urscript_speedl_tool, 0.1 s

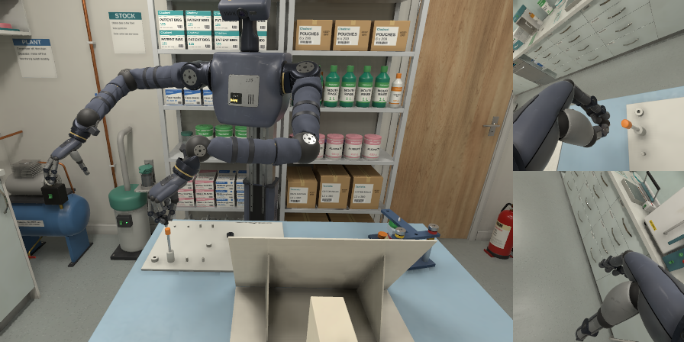R -676 430 1024, 0 100 0, -70 0 -71, 96, tips 15 -12 123, 21 106 124, 4 106 125, -13 107 122, -28 104 102. L -254 440 755, 0 100 0, 91 0 42, 5, tips 15 -35 125, 25 -53 127, 6 -56 125, -10 -42 57, -22 -41 52. Base. Camera 615, 0 37 93, 100 -1 0

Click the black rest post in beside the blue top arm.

speedl(in_tool([0.000, 0.000, 0.000, 0.00, 0.00, 0.00]), a=5) # right
rq_move(0) # right
set_thumb([0.000, 0.000, 0.000]) # right
set_index([0.000, 0.000, 0.000]) # right
set_middle([0.000, 0.000, 0.000]) # right
set_ring([0.000, 0.000, 0.000]) # right
set_little([0.000, 0.000, 0.000]) # right
speedl(in_tool([-0.140, 0.172, -0.079, -0.01, 0.01, 0.27]), a=5) # left
rq_move(255) # left
set_thumb([0.000, 0.000, 0.000]) # left
set_index([0.000, 0.000, 0.000]) # left
set_middle([0.000, 0.000, 0.000]) # left
set_ring([0.002, -0.011, -0.011]) # left
set_little([0.000, 0.000, 0.000]) # left
set_base([0.000, 0.000, 0.00])
